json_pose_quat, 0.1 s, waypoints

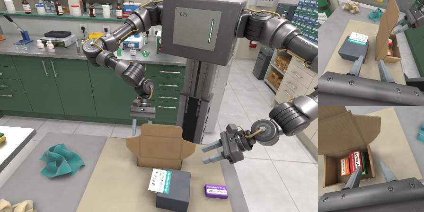R 505 -60 115, 52 23 -82, 41 -91 0, 54. L 530 233 167, 27 -73 -63, -94 -34 -1, 44. Camera 1036 288 682, -75 -38 -55, -47 88 4
{"right": {"position": [0.505, -0.060, 0.115], "rotation": [0.063, -0.933, -0.201, -0.293], "gripper": 0.054}, "left": {"position": [0.530, 0.233, 0.167], "rotation": [0.245, 0.737, -0.520, 0.356], "gripper": 0.044}}

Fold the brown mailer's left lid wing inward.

{"right": {"position": [0.505, -0.060, 0.114]}, "left": {"position": [0.533, 0.230, 0.166], "rotation": [0.250, 0.744, -0.487, 0.384]}}
